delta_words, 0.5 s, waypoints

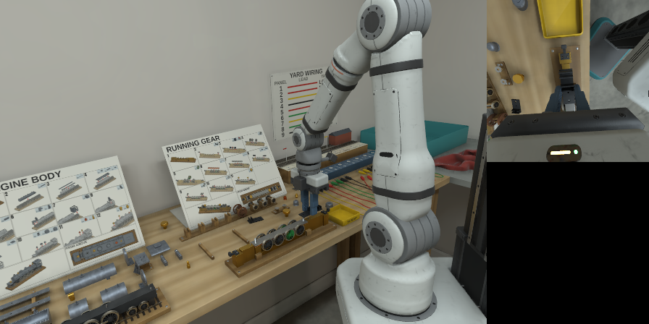R 161 458 844, 0 100 0, 54 0 -84, 24. Base. Camera 1403, -3 33 94, 100 9 0

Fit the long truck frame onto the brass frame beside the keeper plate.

R down 7 close 23 B500500500
